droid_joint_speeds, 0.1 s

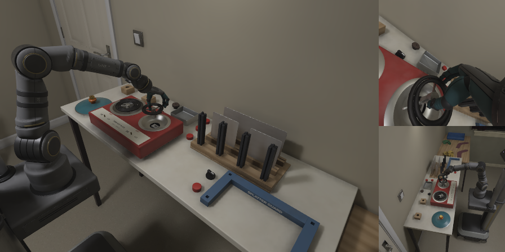R joints -37 11 -44 107 -1 29 14, 530 -37 1027, 0 0 -100, 96 -29 0, 55, tips 13 6 105, 18 73 105, 3 73 105. Torso joints 538. Base. Camera -57 -743 1543, 62 54 -56, 67 -74 2

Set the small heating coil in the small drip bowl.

[0.11, 0.17, 0.08, 0.18, 0.11, -0.32, -0.02, 0.50, 0.000, 0.000, 0.000, 0.000, 0.000, 0.000, 0.000, 0.000, 0.000, 0.000, 0.000, 0.000, 0.00]
